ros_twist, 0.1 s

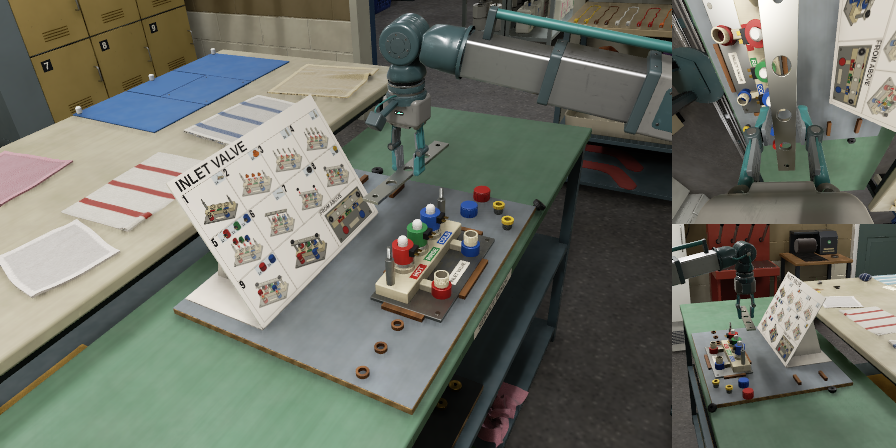R 711 80 214, 0 0 -100, 100 -10 0, 32. Camera 289 939 709, 48 -69 -54, -85 -52 -9

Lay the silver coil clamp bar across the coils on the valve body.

twist: {linear: {x: -0.062, y: 0.069, z: -0.106}, angular: {x: -0.01, y: -0.03, z: 0.05}}
gripper: {position: 0.022}
